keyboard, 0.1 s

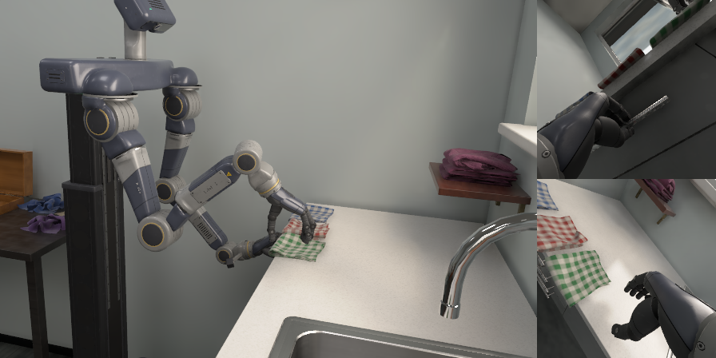R 71 441 1120, 0 100 0, 98 0 19, 65, tips 15 7 124, 21 87 126, 4 86 125, -12 87 122, -28 89 109. L 110 639 1456, 91 34 -24, -33 94 10, 0, tips 15 -41 124, 22 -54 125, 2 -51 126, -13 -55 123, -28 -56 110. Base. Camera 1442, 1 25 97, 100 -5 0

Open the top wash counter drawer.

L> a6 w2
